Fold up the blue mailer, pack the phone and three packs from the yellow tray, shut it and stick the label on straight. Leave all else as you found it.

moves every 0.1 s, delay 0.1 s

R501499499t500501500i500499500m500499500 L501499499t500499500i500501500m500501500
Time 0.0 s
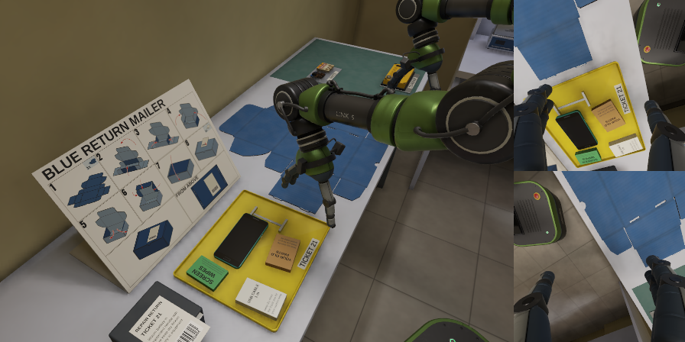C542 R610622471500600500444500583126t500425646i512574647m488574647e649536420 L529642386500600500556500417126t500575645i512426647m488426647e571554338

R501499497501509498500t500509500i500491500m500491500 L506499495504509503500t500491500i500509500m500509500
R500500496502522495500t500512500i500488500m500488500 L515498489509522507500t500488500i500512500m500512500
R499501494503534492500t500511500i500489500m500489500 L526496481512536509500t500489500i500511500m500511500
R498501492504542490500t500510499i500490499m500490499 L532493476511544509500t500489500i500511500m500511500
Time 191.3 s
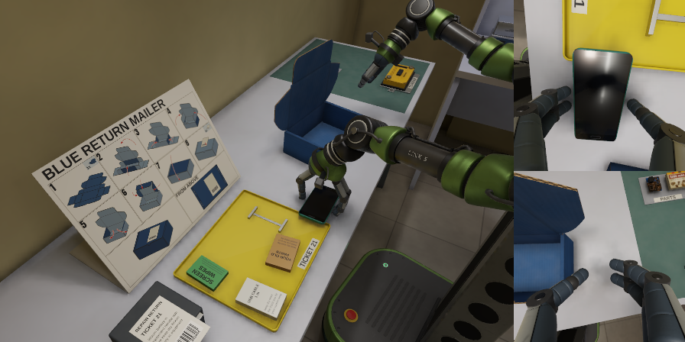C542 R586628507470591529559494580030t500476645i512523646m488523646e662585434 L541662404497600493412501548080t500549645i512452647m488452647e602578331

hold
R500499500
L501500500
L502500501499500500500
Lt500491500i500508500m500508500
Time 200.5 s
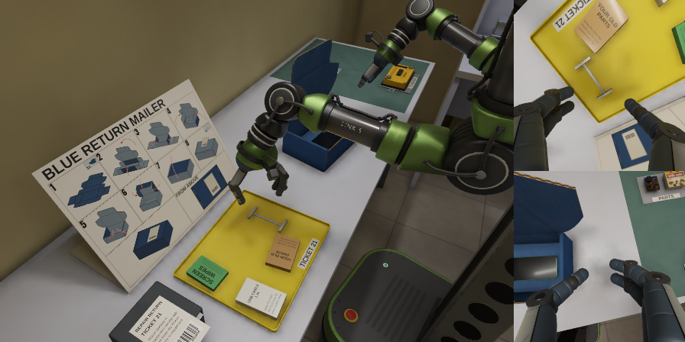C542 R586628507470591530560494580030t500476645i512523646m488523646e662585434 L499644389507600499409506459072t500545646i512456646m488457647e590586358

L450514426498465503500
L450514426498466505500
L450514427499467506500
L458511438499473505500
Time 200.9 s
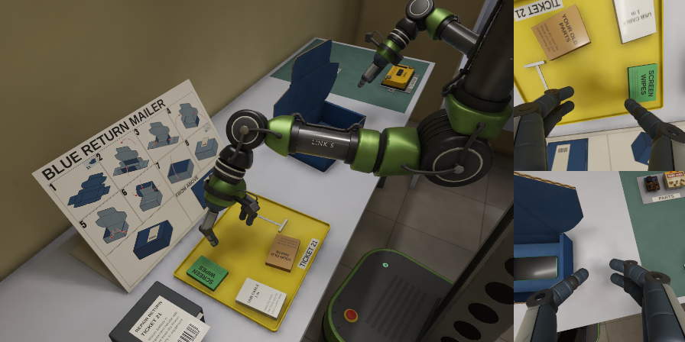C542 R586628507470591530560494580030t500476645i512523646m488523646e662585434 L484649367504600500430503428072t500545646i512456646m488456647e580586363

L472507459500482504500
hold
hold
L499499498499499501500
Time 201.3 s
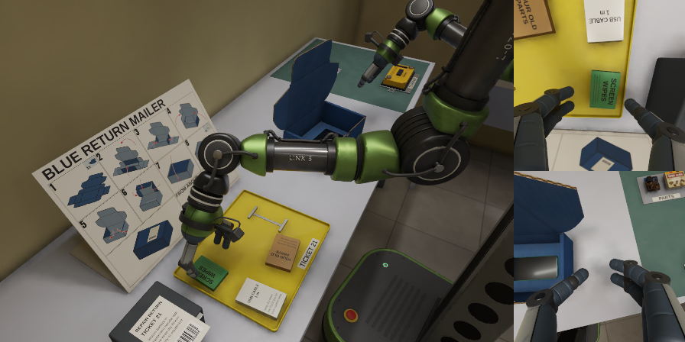C542 R586628506470591530560494580030t500476645i512523646m488523646e662585434 L475651354501600501446501416072t500545646i512456646m488456647e570585363

hold
hold
L502512502t500496500i500503500m500503500
L503523503t500497500
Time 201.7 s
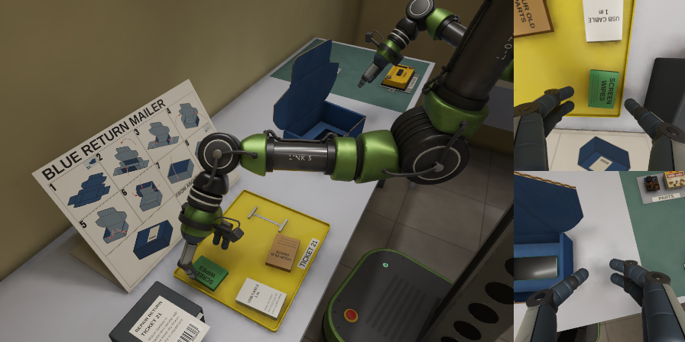C542 R586628507470591530560494580030t500476645i512523646m488523646e662585434 L475651354500600500446500416072t500545646i512456646m488457647e570585363

L504527503t500497500i500503500
L503523502t500497500i500503500m500503500
L505514505t500499500i500501500m500501500
L507507509
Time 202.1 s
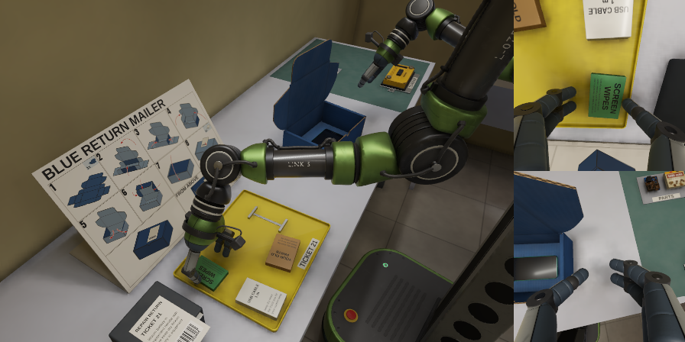C542 R586628507470591530560494580030t500476645i512523646m488523646e662585434 L475659354500600500446500416065t500541646i512460646m488460647e569585363

L507503509
L505500506
L503498502
L501495499
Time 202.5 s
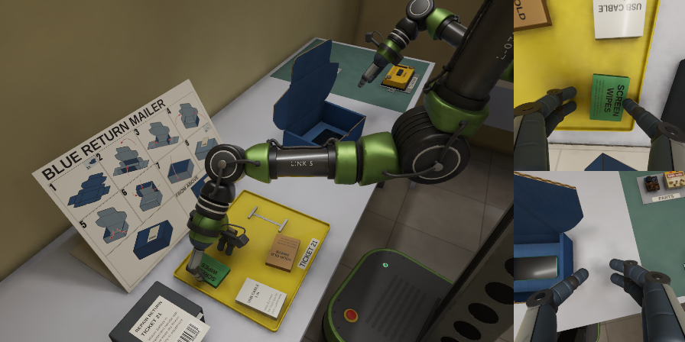C542 R586628507470591530560494580030t500476645i512523646m488523646e662585434 L477660357500600499446499416065t500542645i512460646m488460647e570585364

L498496495
L496498492
L496504493
L498510496
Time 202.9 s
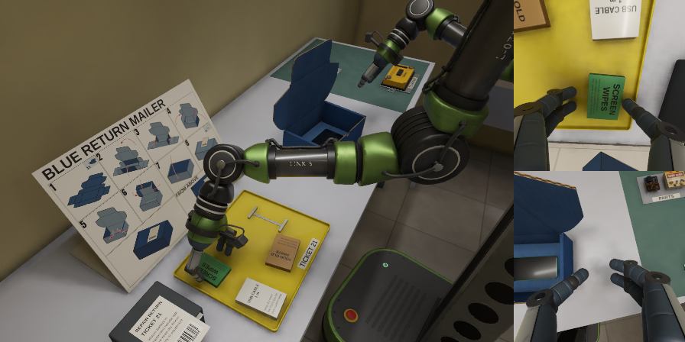C542 R586628507470591530560494580030t500476645i512523646m488523646e662585434 L476659356500600500446500416065t500542646i512460646m488460647e570585364

L500511499
hold
hold
hold
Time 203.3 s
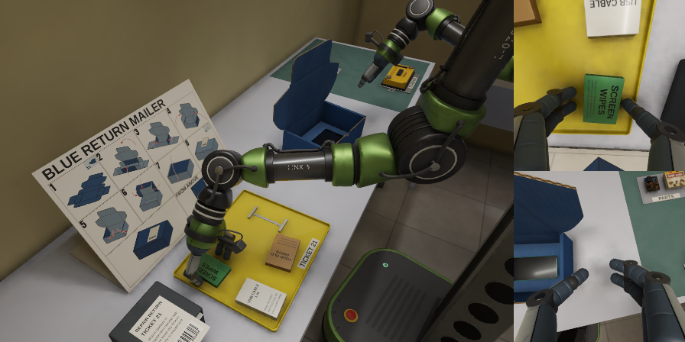C542 R586628507470591530560494580030t500476645i512523646m488523646e662585434 L476662355500600500446500416065t500542646i512460646m488460646e568585364

hold
Lt500492500i500508500m500508500
Lt500488500i500512500m500512500
Lt500488500i500512500
Lt500496500i500503500m500503500
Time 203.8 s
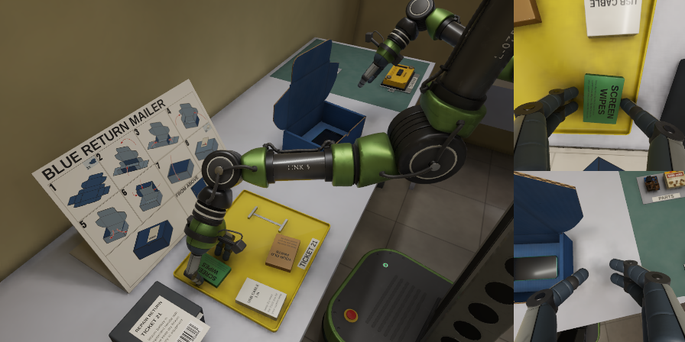C542 R586628507470591530560494580030t500476645i512523646m488523646e662585434 L475662355500600500446500416055t500537646i512465646m488464646e568585364

Lt500497499i500501500m500501500
Lt500493498i500504499m500503499
Lt500492498i500505499m500505499
hold
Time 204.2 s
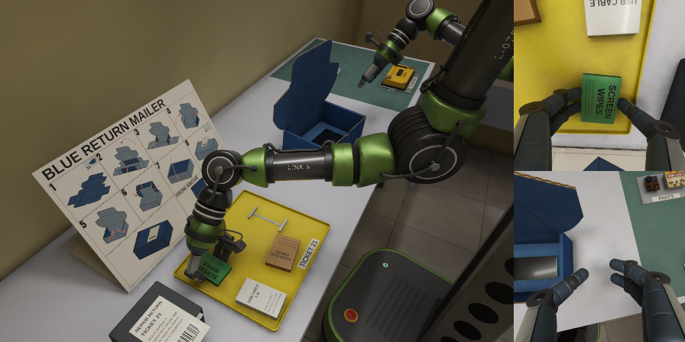C542 R586628507470591530560494580030t500476645i512523646m488523646e662585434 L475662355500600500446500416048t500533645i512468646m488468646e568585364

L502501499t500491498i500507499m500507499
hold
Lt500492499
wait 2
L504489503500501500500
L508477510500503499500
L519469528500509499500
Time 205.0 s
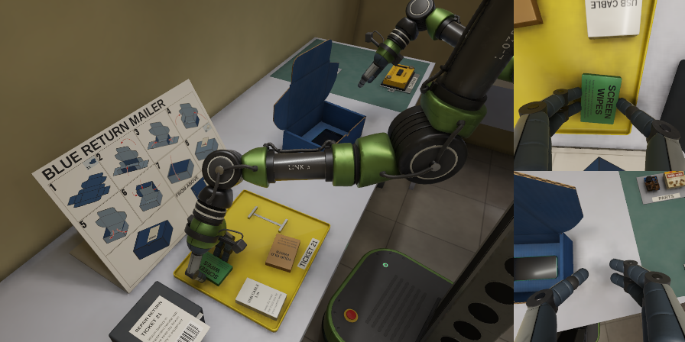C542 R586628507470591530560494580030t500476645i512523646m488523646e662585434 L476661355500600500446500416047t500532645i512468646m488468646e569585364

L532469546501515498500
L542472560501520498500
L546475567501522498500
L548477569501523499500
